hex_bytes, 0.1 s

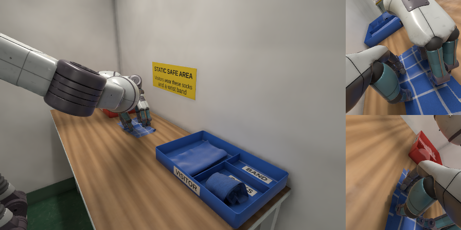R -255 455 995, 15 98 14, -59 -2 81, 45, tips 22 25 153, 30 89 154, 6 91 155. L -185 456 1055, -2 100 -2, -58 1 81, 47, tips 21 -24 153, 30 -92 154, 5 -92 154. Base. Camera 477, 0 36 93, 100 -1 0

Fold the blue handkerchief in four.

7FD8137FC8008008009CF80080080080180F80380080080080080080080080080099E800800800800800800800800800800800800
